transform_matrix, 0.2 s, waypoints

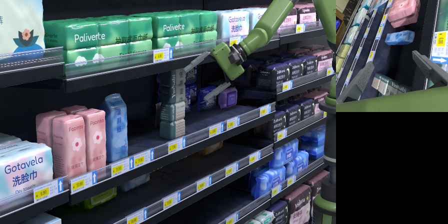R 320 421 240, 58 56 -60, 39 46 80, 104. Camera -641 1851 572, 58 -78 -24, -80 -60 1
matrix: -0.718 0.388 0.577 0.320 0.694 0.456 0.557 0.421 -0.047 0.801 -0.597 0.240; gripper: 0.104

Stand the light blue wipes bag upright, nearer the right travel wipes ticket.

matrix: -0.438 0.669 0.601 0.346 0.858 0.112 0.501 0.464 0.268 0.735 -0.623 0.193
